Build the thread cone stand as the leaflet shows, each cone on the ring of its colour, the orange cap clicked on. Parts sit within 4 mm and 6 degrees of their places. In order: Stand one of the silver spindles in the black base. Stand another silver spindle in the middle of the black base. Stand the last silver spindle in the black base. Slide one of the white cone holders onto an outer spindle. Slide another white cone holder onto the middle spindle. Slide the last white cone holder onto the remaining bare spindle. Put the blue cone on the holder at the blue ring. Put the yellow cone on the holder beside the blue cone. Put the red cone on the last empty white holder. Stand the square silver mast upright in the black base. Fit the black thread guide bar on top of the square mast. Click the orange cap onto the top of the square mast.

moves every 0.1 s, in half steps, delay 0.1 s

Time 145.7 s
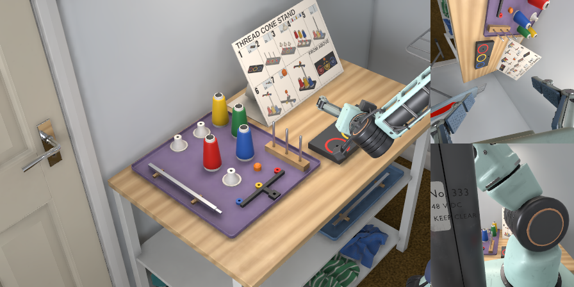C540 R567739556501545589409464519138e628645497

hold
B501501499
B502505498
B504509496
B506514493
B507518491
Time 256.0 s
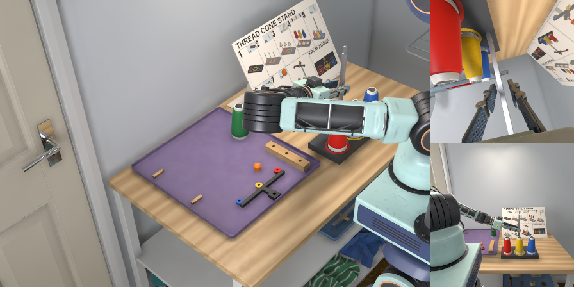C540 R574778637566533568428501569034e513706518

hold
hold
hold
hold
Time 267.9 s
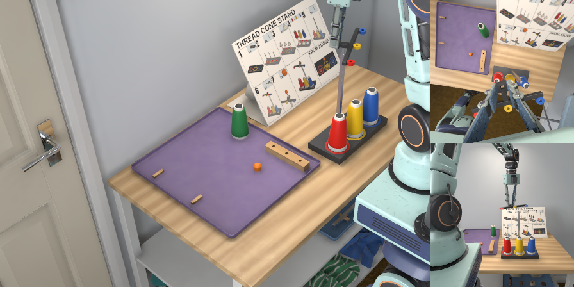C540 R569726629493600503542500591025e589631545

R537510544502538501500
R526522531501532498500
R514528518501526498500
R504524508501518498500
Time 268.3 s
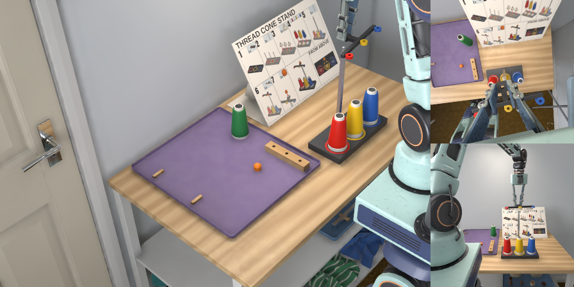C540 R576729638494600505565500576025e588634551

R502520501500508500500e489506504
R500512500500504500500
R498506499
hold
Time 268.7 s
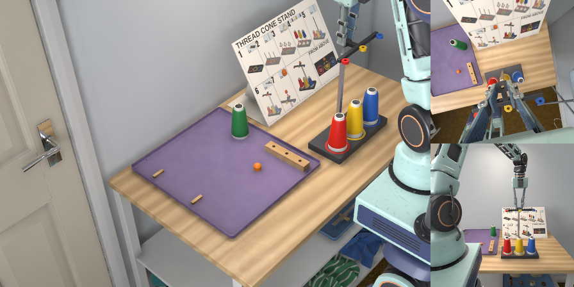C540 R576733638495600505570500572025e586635551

hold
hold
R500502500502500501500
R499504502
R499506502502500504500
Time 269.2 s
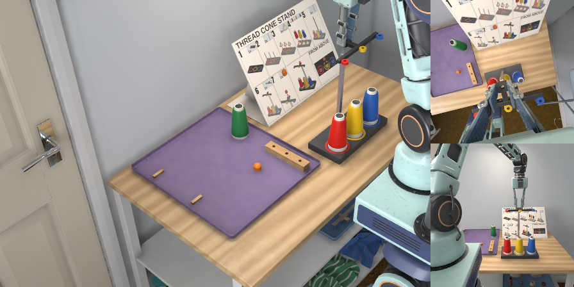C540 R576734638494600506570500572025e586635551

R497508500
R500508500500500500500
R500510500
R500510500
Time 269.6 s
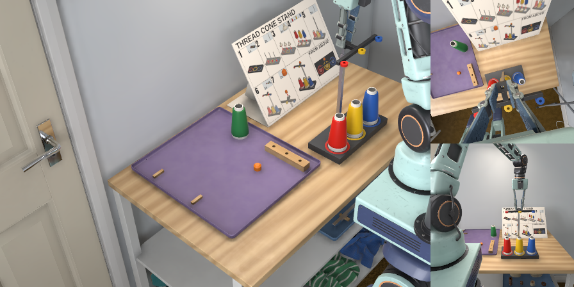C540 R576735638493600506570500572025e586635552

R501510498
R500510500
R500512500
R500512500
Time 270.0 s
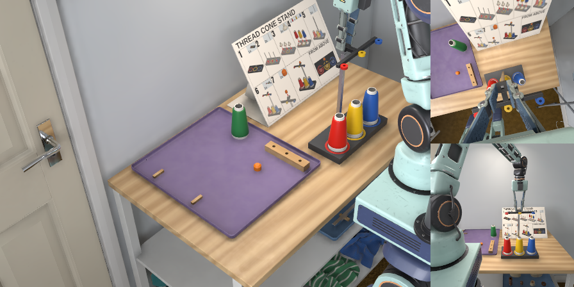C540 R576738638493600506570500572025e586635552

R500512500
R500512500
R500510500
R501510498
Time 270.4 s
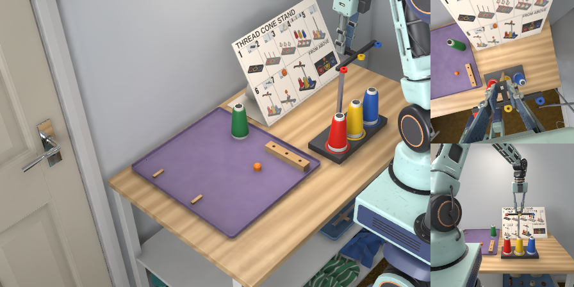C540 R576741638493600506570500572025e586636553

R501508498
hold
R499500502
hold
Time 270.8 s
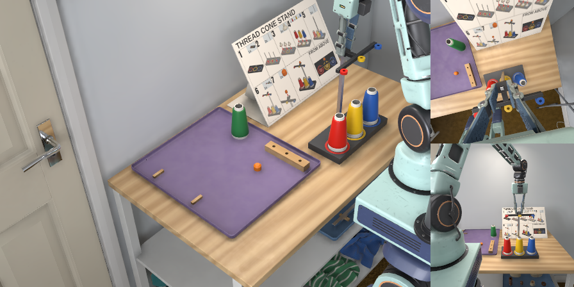C540 R576741638493600506570500572025e586636553

hold
hold
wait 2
R500500500500500500519
hold
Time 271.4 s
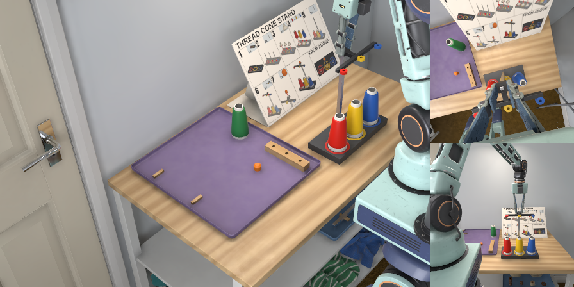C540 R576741638493600506570500572025e586636553

hold
R500498500
hold
hold
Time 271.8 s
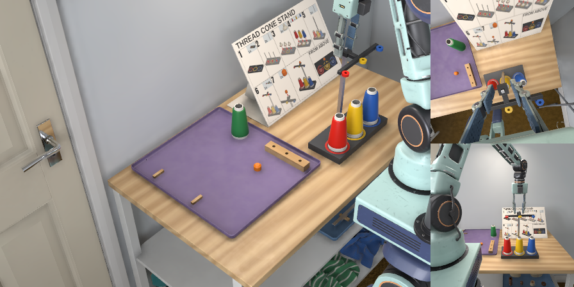C540 R576741638493600506570500572044e586636553

hold
hold
R500478500
R497460498
R474464482502500501500
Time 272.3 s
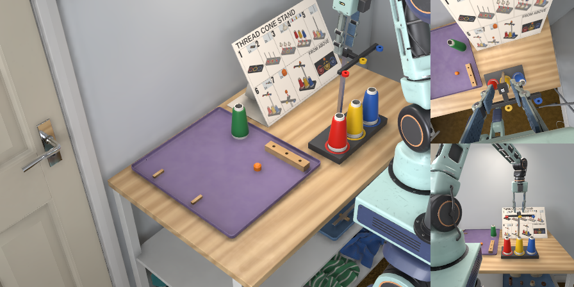C540 R576737638493600506570500572044e586635552

R445482467505498504497
R429512457505498504500
R426540455503500505500
R428556456503500505500
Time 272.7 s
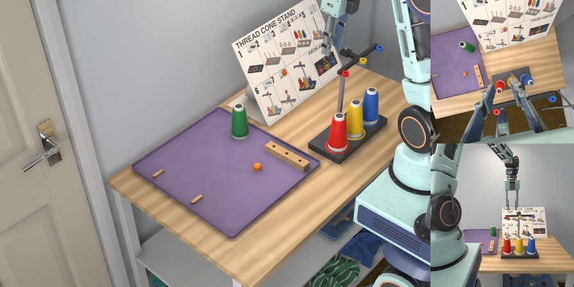C540 R562738629490599510569500572041e585632544

R431560456503498505500
R432562457503498505500
R431566456503498505500
R431566458505500507500
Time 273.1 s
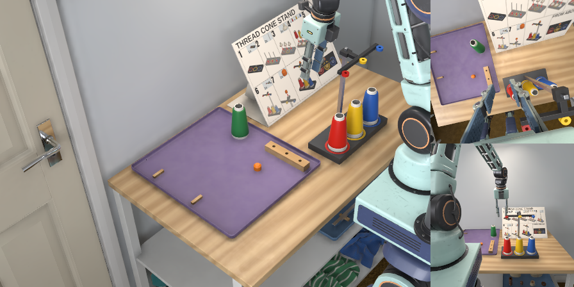C540 R547753620487598512569500573041e580633543

R435566459505500507500
R437568460505498504500
R439568462505498504500
R437570460505498507500
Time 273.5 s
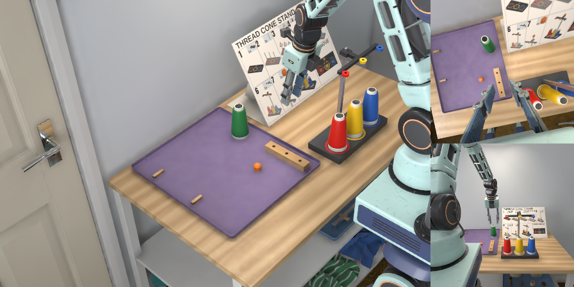C540 R532768611483597516568500573041e573636546

R439572462505500507500
R440574463503500505500
R443576463503498505500
R448576466505498507500
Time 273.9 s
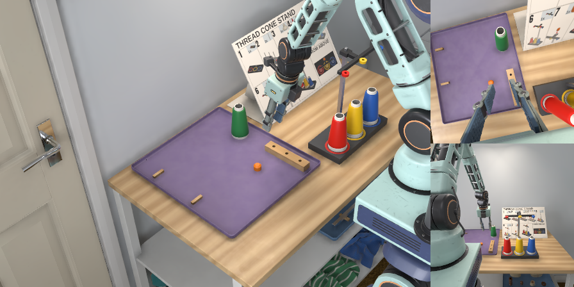C540 R519784602480596519568500573041e562643550

R449578468505498507500
R459570475
R472556483502500504500
R485540490502500504500
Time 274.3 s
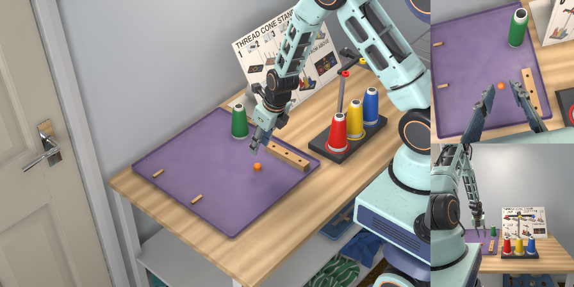C540 R510800597477595521568500574041e554653557

R494526495
R497512498
R500506500
hold
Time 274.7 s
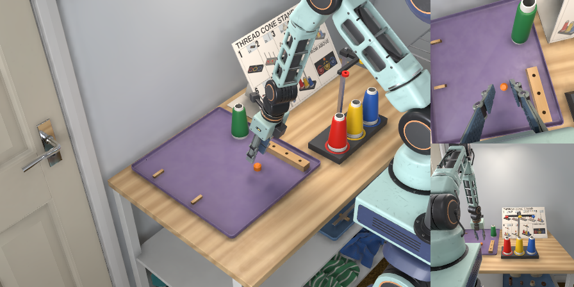C540 R509804596476595522568500574041e552656559

hold
R500500500
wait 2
R500520500502500501500
R500538500
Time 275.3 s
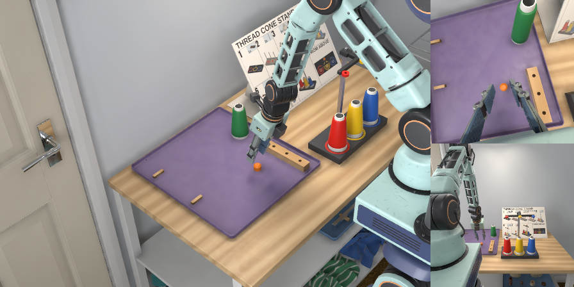C540 R509805596475594522567500574041e552657560

R500546500
R499540502
R500526500
R500512500500500500472
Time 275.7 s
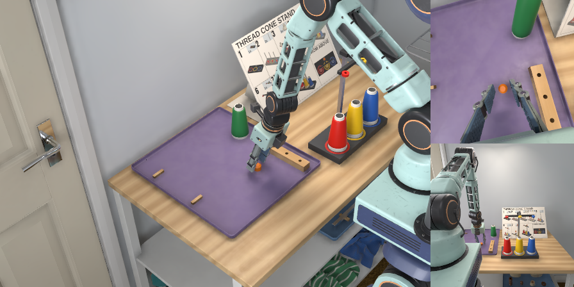C540 R509814596475594522568500574041e550664565

R500506500
hold
R500502500
hold
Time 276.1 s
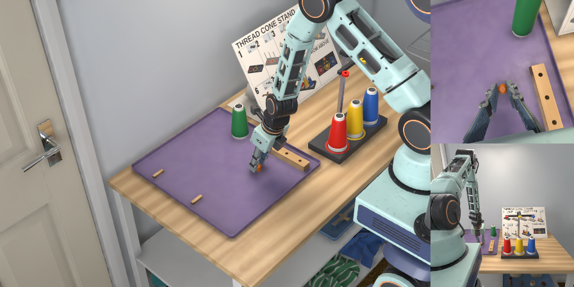C540 R509815596475594522568500574023e550665566

hold
R500478500
R504452501
R517428508
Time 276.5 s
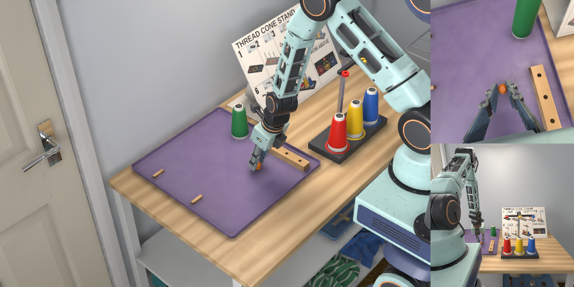C540 R510809596475594523568500574023e552661563

R530414516
R543408526
R549412528
R554416532498502499500
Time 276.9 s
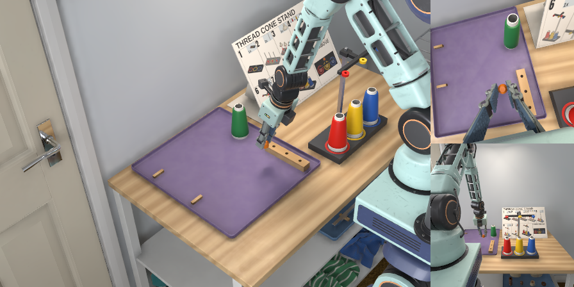C540 R518790601475594523568500574023e564646556

R558422533
R560424534
R561426535e551462464
R564426538501502498500e547466463
